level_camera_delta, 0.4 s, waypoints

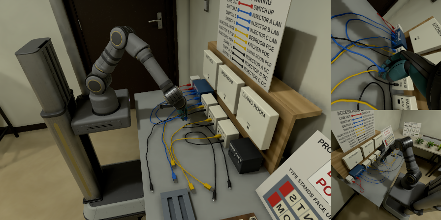R 47 618 802, 13 99 -6, 32 1 95, 9, tips 13 29 104, 20 51 105, 5 51 105. Base. Camera 1455, -4 58 82, 100 7 0

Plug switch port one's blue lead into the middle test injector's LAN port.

R571519554500455500491t502517493i499491497m499491496
